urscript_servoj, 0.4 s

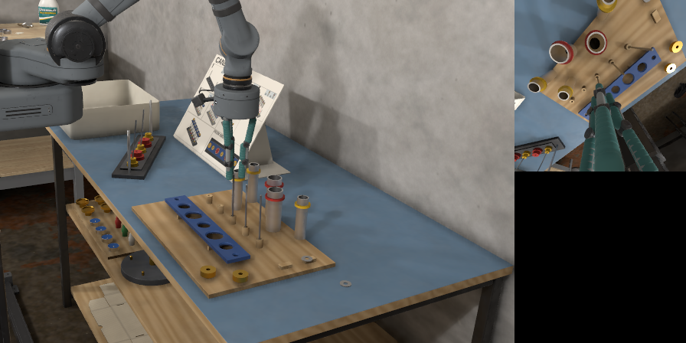R joints 66 -56 41 116 -7 26 -14, 456 -201 142, 0 -1 -100, -3 -100 1, 20. Torso joints 867. Base. Camera -215 -1425 693, 48 80 -37, 87 -50 5
servoj([1.1522, -0.9846, 0.7139, 2.0293, -0.1301, 0.4606, -0.2391])
rq_move(215)
set_torso([0.867])
set_base([0.000, 0.000, 0.0000])

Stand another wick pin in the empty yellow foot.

servoj([1.1555, -0.9893, 0.7721, 2.0265, -0.1138, 0.3936, -0.2182])
